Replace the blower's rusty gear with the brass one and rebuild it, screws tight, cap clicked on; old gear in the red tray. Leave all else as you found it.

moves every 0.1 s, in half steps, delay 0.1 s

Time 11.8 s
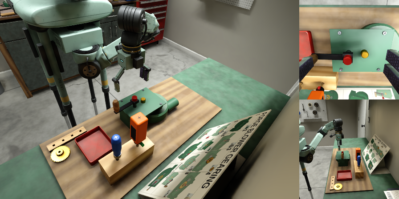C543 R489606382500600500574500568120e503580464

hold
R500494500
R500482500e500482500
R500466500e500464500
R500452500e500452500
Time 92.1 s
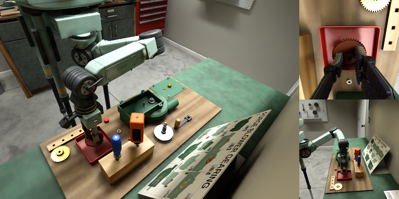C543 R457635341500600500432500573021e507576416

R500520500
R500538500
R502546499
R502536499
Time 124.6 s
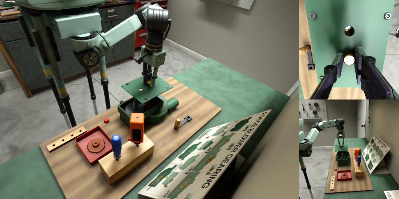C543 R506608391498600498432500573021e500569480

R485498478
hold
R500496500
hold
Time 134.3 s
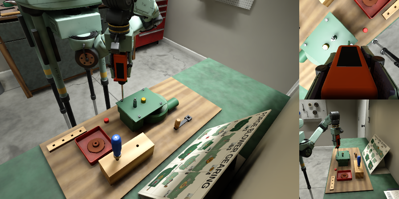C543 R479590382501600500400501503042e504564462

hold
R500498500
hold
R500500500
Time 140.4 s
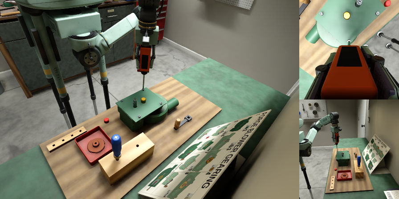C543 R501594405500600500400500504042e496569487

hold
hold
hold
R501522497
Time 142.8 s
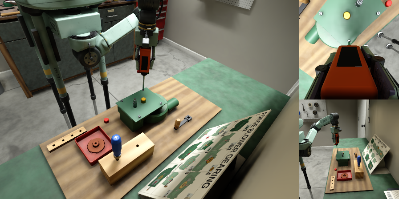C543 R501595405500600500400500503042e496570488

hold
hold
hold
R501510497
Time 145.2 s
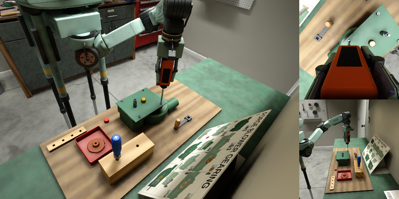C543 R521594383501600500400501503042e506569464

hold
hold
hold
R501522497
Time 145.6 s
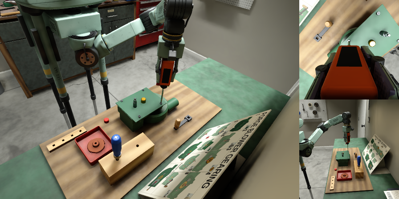C543 R521594383500600500400500503042e506569464

hold
R502524499
hold
hold
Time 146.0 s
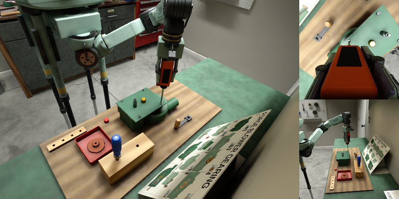C543 R521594383501600500400501503042e506569464

hold
hold
R504522499
hold
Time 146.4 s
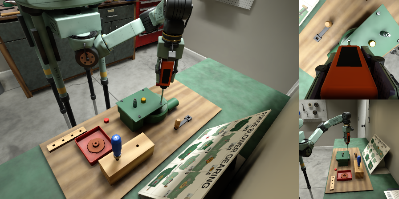C543 R521595383500600500400500503042e506569465

R501522497
R501522497
hold
R504522499
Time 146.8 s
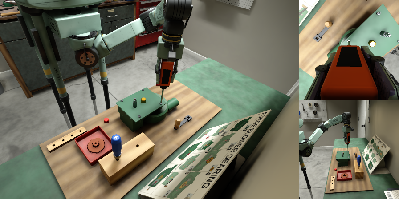C543 R521595383501600500400501503042e506569464

hold
R502522499
hold
hold
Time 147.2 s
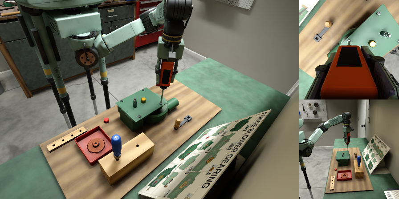C543 R521595383500600500400500503042e506570465

hold
hold
hold
hold
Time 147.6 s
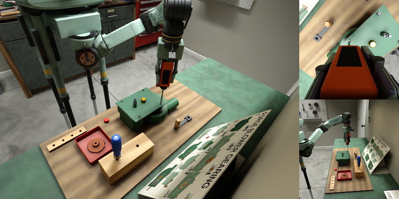C543 R521595383500600500400500502042e506570465

hold
hold
hold
hold
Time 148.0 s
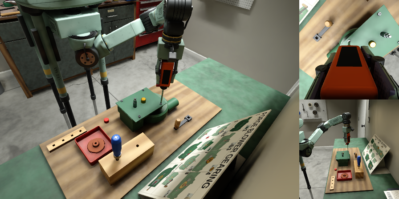C543 R521595383500600500400500501042e506570465

R502510499
R502502499
R502496499500498500500
R502490499500494500500
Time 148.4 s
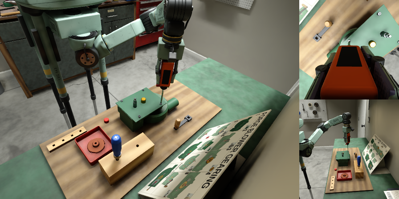C543 R521595383500600500400500501042e506569465

R499474498500494500500
R494462495
R478468482
R460484464500502500500
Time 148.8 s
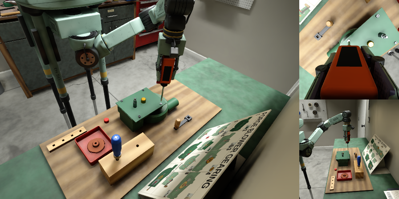C543 R521590382500600500400500498042e505567463

R441494445500504500500
R430498436500506500500
R429498434500506500500
R435498440
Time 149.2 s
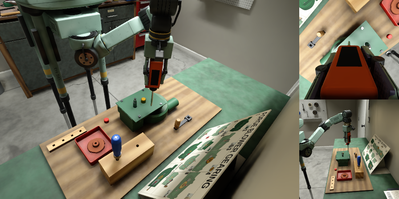C543 R508589371500600500400500502042e505563455

R448502455498504501500
R466506471
R485512486
R496518495
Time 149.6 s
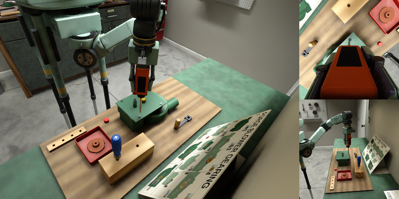C543 R499591362500600500400500504042e504561446

R500520500
R501518502
R501518502
R500520500
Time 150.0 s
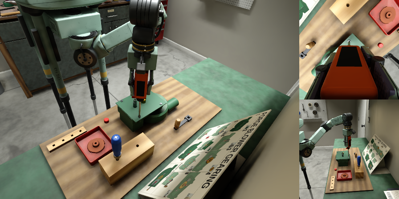C543 R498594362500600500400500504042e505563447

R501522497
hold
hold
hold
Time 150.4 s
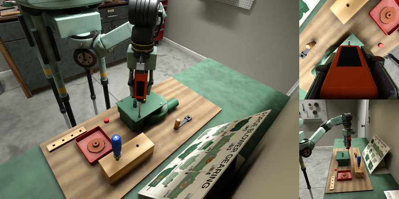C543 R498594362500600500400500504042e505563447

R502522499
hold
hold
R503522497
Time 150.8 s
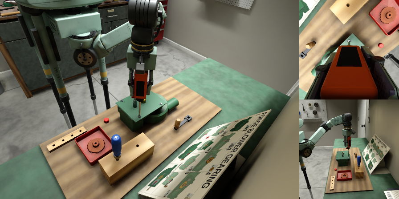C543 R498594362501600499400501503042e505563447

hold
hold
R502522499
R502522499
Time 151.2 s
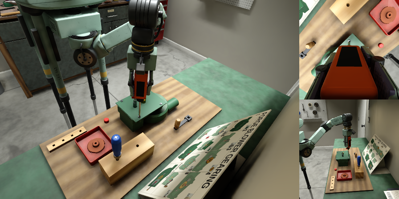C543 R498595362501600500400501504042e505563447

hold
R503522497
hold
R501522497
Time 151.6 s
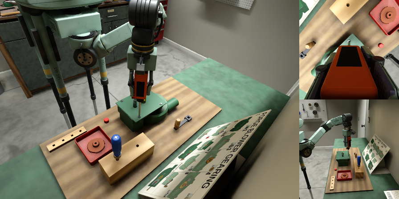C543 R498595362500600500400500503042e505563447

hold
R502522499
hold
R504524499
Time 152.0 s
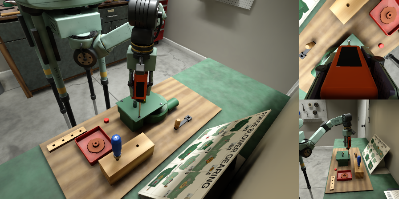C543 R498595362501600499400501503042e505563447

hold
hold
hold
hold
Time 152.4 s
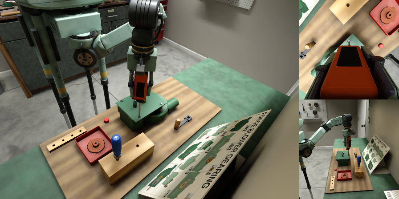C543 R498595362500600499400500504042e505564447

hold
hold
hold
hold
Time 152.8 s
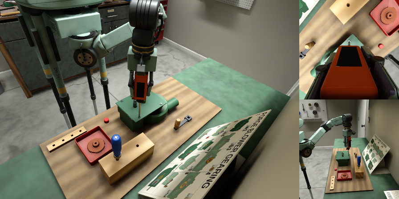C543 R498595362500600499400500502042e505564447

hold
hold
R501510497
R501502497
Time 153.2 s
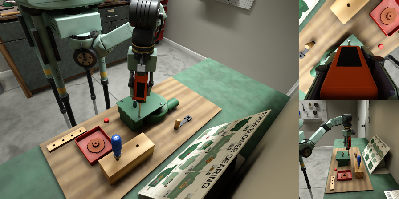C543 R498595362500600499400500502042e505563448

R501496497500498500500
R499492498500494500500
R501482496500498500500
R500476492499506498500
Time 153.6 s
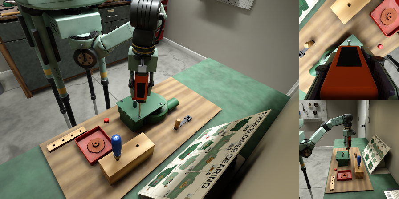C543 R499594361500600500400500500042e505562447

R499484484500516500500
R500496473500524500500
R501502464500530500500
R500504458500536500500
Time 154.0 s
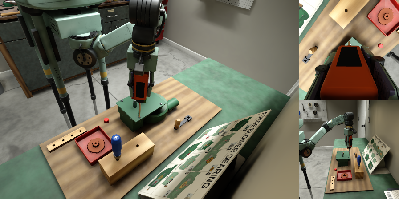C543 R499592357500600500401500513042e505563443

R497506457498538501500
R499508456497538499500
R500508458499536498500
R500506458500538500500
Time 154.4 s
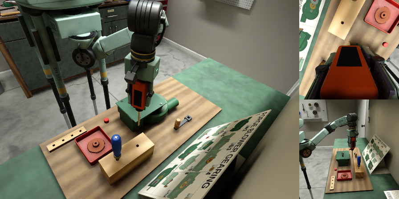C543 R499594347500600500409500542042e506566431

R500506458500538500500
R500508458497536499500
R498508459497534499500
R499506463500534500500
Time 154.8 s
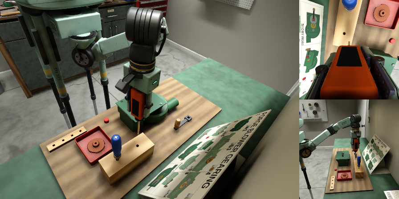C543 R499596339500600500422500562042e506568424

R499504469500528500500
R499504477498520501500
hold
R501498497499502498500
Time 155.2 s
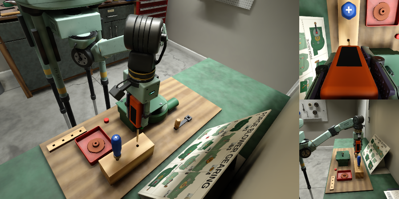C543 R498597333499600500434500575042e505571417

hold
hold
R500512500
R502524499
